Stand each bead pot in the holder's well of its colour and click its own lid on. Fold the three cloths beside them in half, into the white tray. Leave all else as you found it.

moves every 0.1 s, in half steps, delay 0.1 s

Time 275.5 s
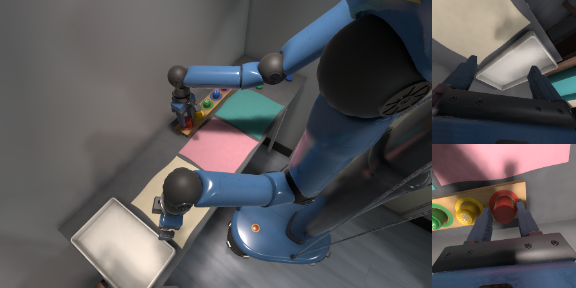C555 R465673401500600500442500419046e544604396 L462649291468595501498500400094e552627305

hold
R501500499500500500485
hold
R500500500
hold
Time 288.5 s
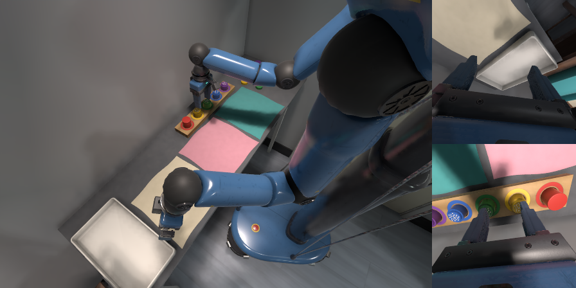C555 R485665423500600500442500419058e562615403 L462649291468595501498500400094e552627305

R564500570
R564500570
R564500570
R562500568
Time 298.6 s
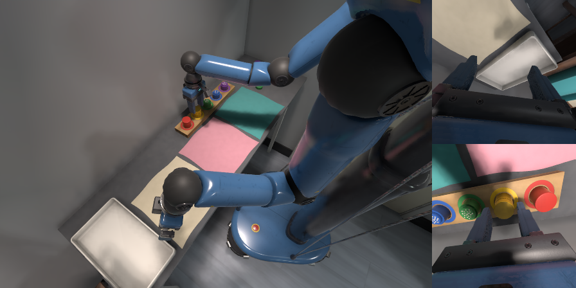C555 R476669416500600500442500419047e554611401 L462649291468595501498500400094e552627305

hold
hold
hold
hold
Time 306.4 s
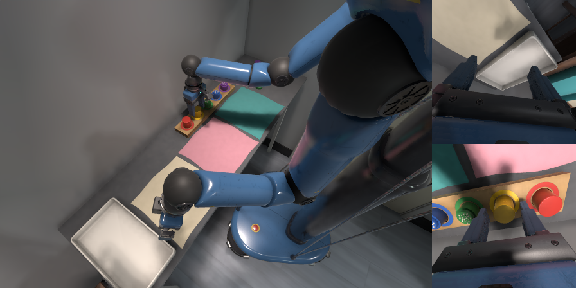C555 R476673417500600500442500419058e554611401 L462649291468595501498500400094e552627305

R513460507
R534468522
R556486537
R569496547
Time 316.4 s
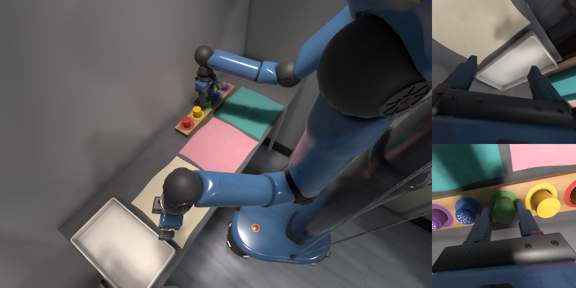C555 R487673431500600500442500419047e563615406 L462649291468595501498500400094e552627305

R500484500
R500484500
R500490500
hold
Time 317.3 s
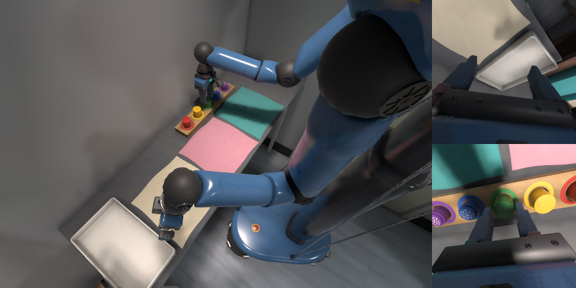C555 R487669431500600500442500419035e563615406 L462649291468595501498500400094e552627305

hold
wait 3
R501502501
R501506501
R503508500
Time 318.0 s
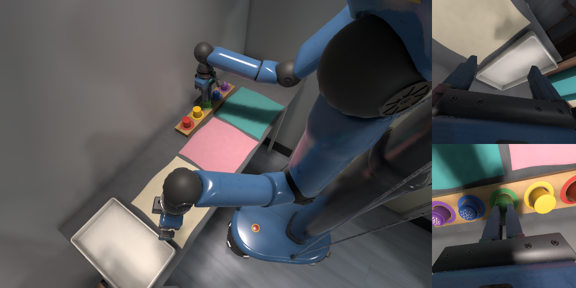C555 R487670431500600500442500419013e563615406 L462649291468595501498500400094e552627305

R501508499
R501512499
R501516499
R503520500
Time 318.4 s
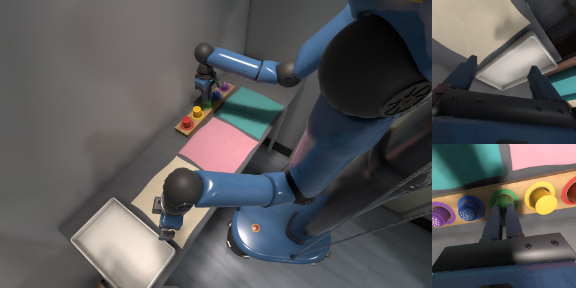C555 R487670431500600501442500419013e563615406 L462649291468595501498500400094e552627305

R503524500
R503526500
R504528499
R504528499
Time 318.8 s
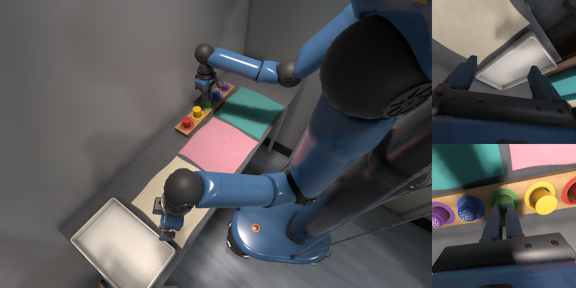C555 R487671431499600501442500419013e563615406 L463649290467595501498500400094e552627305

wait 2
R504524499
R503518500
R503512500
R503504500
R501498499
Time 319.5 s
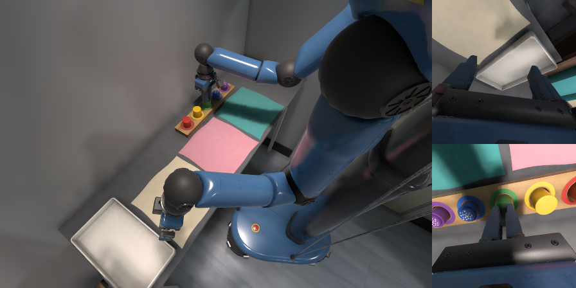C555 R487670431500600500442500419013e563615406 L462649291468595501498500400094e552627305

R500494500500500500535
hold
hold
hold
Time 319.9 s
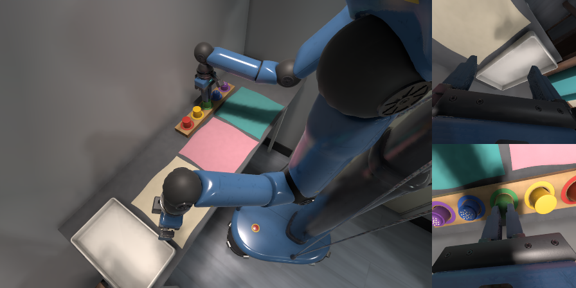C555 R487670431500600500442500419021e563615406 L462649291468595500498500400094e552627305

hold
hold
hold
hold
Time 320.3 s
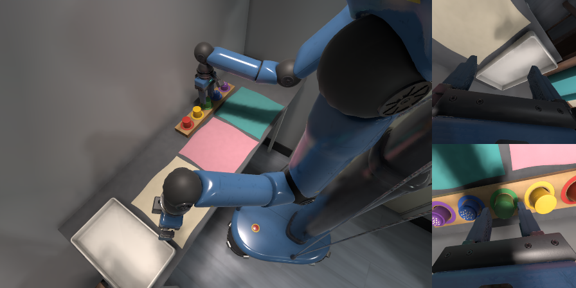C555 R487670431500600500442500419048e563615406 L462649291468595500498500400094e552627305

R501504499
R500510500
R500514500
R500514500
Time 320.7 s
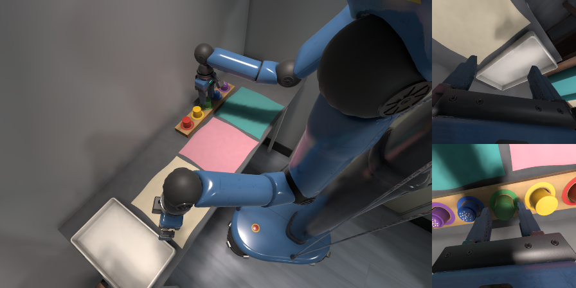C555 R487671431500600500442500419048e563615406 L462649291468595501498500400094e552627305

hold
hold
R500500500500500500484
hold
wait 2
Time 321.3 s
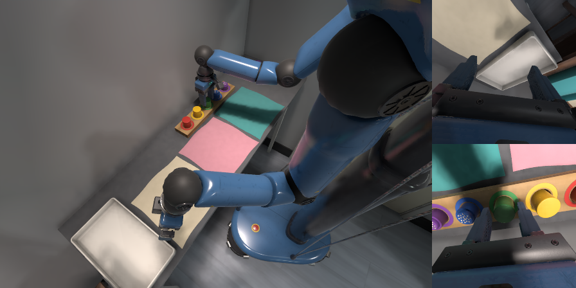C555 R487673431500600500442500419048e563615406 L462649291468595501498500400094e552627305

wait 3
R500500500500500500494
hold
hold
R500498500
R500496500
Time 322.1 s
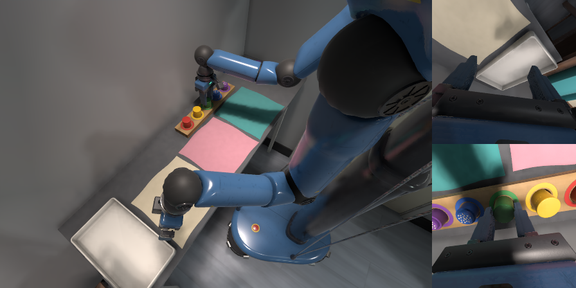C555 R487673431500600500442500419037e563615406 L462649291468595501498500400094e552627305

R500494500
R500494500
hold
hold
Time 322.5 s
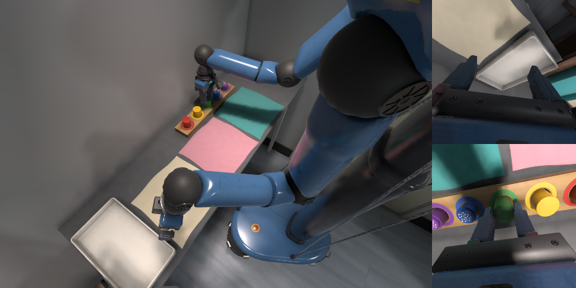C555 R487672431500600500442500419037e563615406 L462649291468595500498500400094e552627305

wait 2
R501502499
R501504499
R501504501
R500502500
R500500500
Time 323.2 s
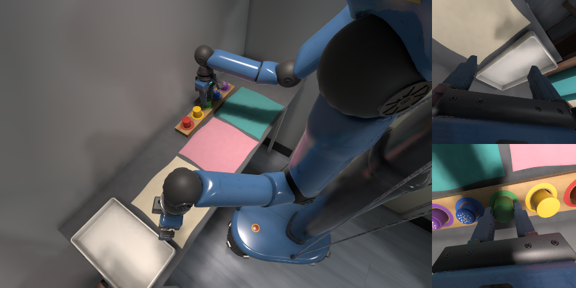C555 R487673431500600500442500419037e563615406 L462649291468595501498500400094e552627305

hold
hold
R500500500500500500521
hold
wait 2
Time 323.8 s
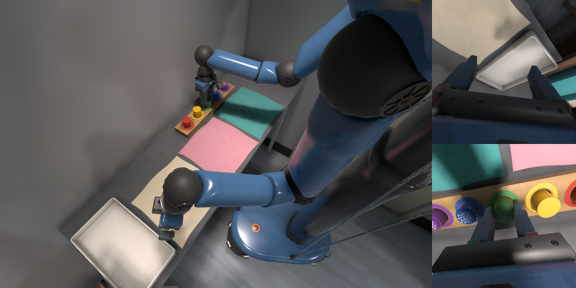C555 R487673431500600500442500419037e563615406 L462649291468595501498500400094e552627305

hold
hold
hold
hold
R500490500
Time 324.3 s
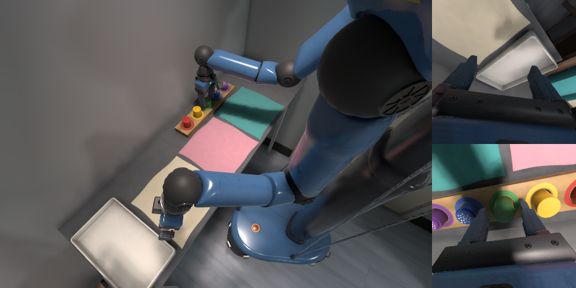C555 R487673431500600500442500419058e563615406 L462649291468595501498500400094e552627305

R503480500
R509466503
R517460508
R541472520
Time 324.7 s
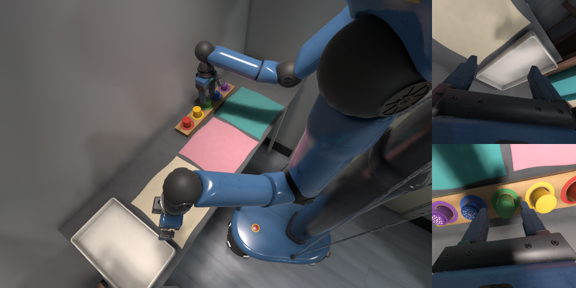C555 R488667432500600500442500419058e563616406 L462649291468595501498500400094e552627305

R569490533
R584498539
R587500542500500500497
R587500542
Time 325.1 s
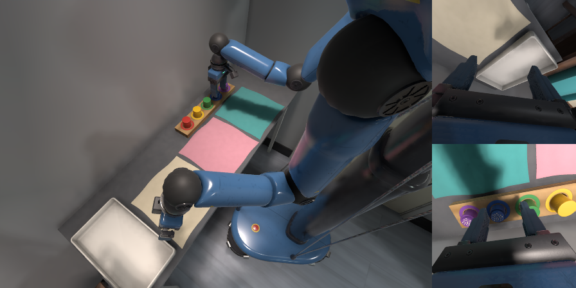C555 R503665439500600500442500419058e573620406 L462649291468595501498500400094e552627305

R587500542
R587500542
R587500542
R589500544
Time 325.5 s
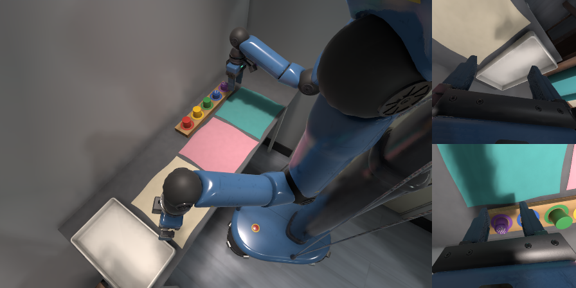C555 R523665449499600500442500418055e586624405 L462649291468595501498500400094e552627305

R589500544
R588500541
R587500542
R587500542
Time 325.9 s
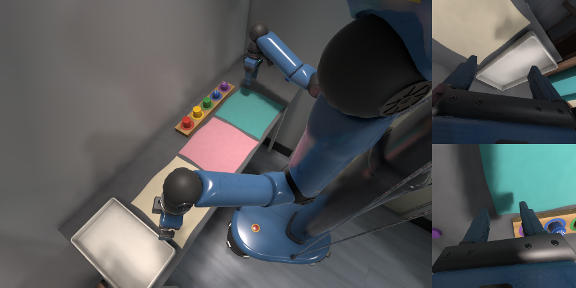C555 R543665458499600500442500418055e595626402 L462649291468595501498500400094e552627305

R587500542
R587500542
R587500542501500499497
R589500544
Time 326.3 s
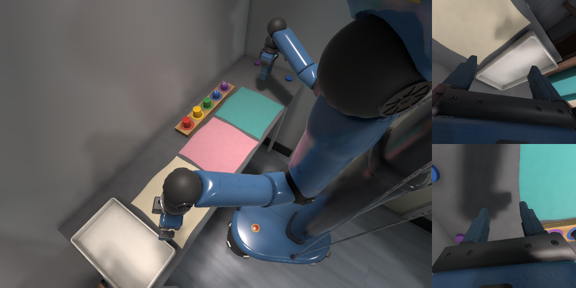C555 R562665467499600500442500418055e600627401 L462649291468595501498500400094e552627305

R587500545
R587500545
R586500544
R584500542
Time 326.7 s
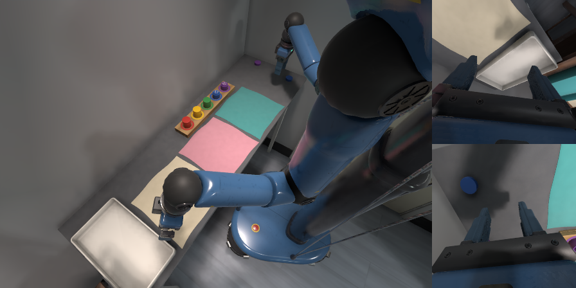C555 R582665477499600500442500418052e603627402 L462649291468595501498500400094e552627305

R579504540
R561516531
R540530522
R521542512
